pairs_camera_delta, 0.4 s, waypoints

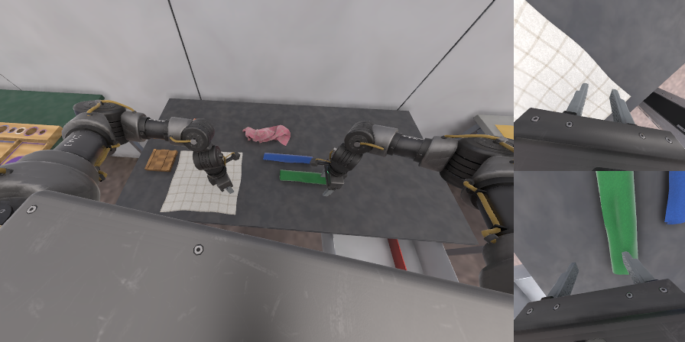R 292 57 737, 0 50 86, 10 -86 50, 81. L -117 63 715, 17 50 85, 44 73 -52, 40. Base. Head 12 60. Camera 1522, 0 -50 -87

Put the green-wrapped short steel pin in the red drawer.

R: position x=-63 y=-50 z=+35 rotation rx=+0.1 ry=-0.1 rz=+0.1 | L: position x=+0 y=+0 z=+0 | base forward=+0 left=+0 turn_left=+0.0
